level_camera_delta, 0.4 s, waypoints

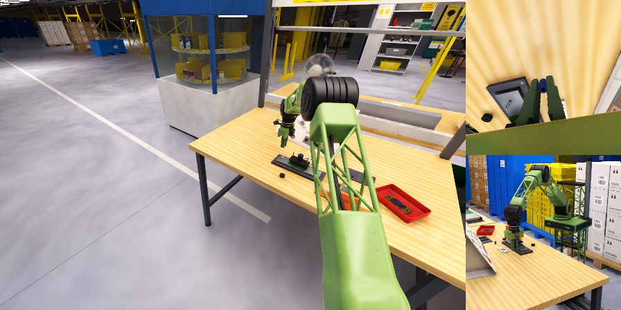R 297 625 961, 0 100 0, 62 0 78, 13. Base. Camera 666, 0 58 82, 100 0 0

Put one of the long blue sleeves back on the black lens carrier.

R510450440500501500496 B500500500
